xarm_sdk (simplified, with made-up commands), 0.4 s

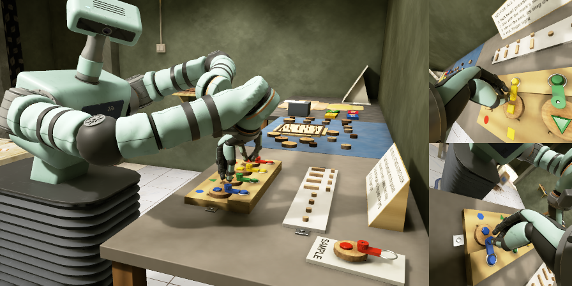R 599 -124 864, 0 0 -100, -67 74 0, 4, tips 13 31 104, 20 48 105, 5 48 105. L 598 44 863, 0 0 -100, -71 -71 0, 4, tips 13 -31 104, 20 -48 105, 5 -48 105. Base. Camera 852 -848 1118, -36 91 -23, 93 37 1
right.set_servo_cartesian([598.8, -124.2, 863.8, -180.0, 0.0, -137.8])
right.set_gripper_position(44)
right.move_thumb(12.8, 31.0, 104.2)
right.move_index(20.2, 47.7, 105.2)
right.move_middle(5.3, 47.8, 104.9)
left.set_servo_cartesian([598.4, 44.0, 863.3, 179.8, 0.2, -45.1])
left.set_gripper_position(44)
left.move_thumb(12.8, -31.0, 104.0)
left.move_index(20.1, -47.8, 105.2)
left.move_middle(5.4, -47.6, 105.4)
base.move(0.0, 0.0, 0.0)

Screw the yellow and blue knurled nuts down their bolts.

right.set_servo_cartesian([599.5, -124.9, 855.2, -180.0, 0.0, -137.9])
right.set_gripper_position(42)
right.move_thumb(12.4, 31.0, 103.9)
right.move_index(20.3, 47.9, 105.3)
right.move_middle(5.3, 48.0, 105.0)
left.set_servo_cartesian([598.6, 42.2, 854.7, 179.8, 0.2, -45.1])
left.set_gripper_position(43)
left.move_thumb(12.8, -30.6, 104.1)
left.move_index(20.7, -47.9, 105.3)
left.move_middle(5.7, -47.1, 105.0)
base.move(0.1, 0.0, 0.0)
